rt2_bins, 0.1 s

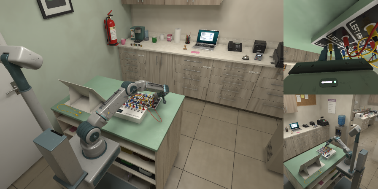R 772 -122 49, 36 53 -77, -82 57 0, 22. Base. Camera -372 -651 996, 70 42 -58, 47 -88 -6

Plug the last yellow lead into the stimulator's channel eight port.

0 123 122 144 127 130 130 205 128 128 128
